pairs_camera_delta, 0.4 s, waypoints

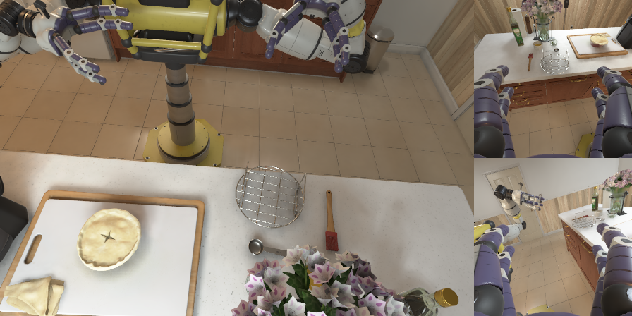R -409 -366 942, 97 26 0, -24 90 -36, 202, tips 29 -117 235, 29 116 235, -29 116 235, -29 -116 235. L 220 -329 930, -22 97 -9, -98 -21 5, 202, tips 29 117 235, 29 -117 234, -29 -117 234, -29 117 234. Camera 866, 8 -56 -82

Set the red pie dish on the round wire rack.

R: position x=+0 y=+0 z=+0 | L: position x=-8 y=+6 z=-4 rotation rx=+0.5 ry=+0.0 rz=-0.4 grip=-14 thumb thumb_x=+0 thumb_y=-12 thumb_z=+0 index index_x=+0 index_y=+12 index_z=+0 middle middle_x=+0 middle_y=+12 middle_z=+0 ring ring_x=+0 ring_y=-12 ring_z=+0
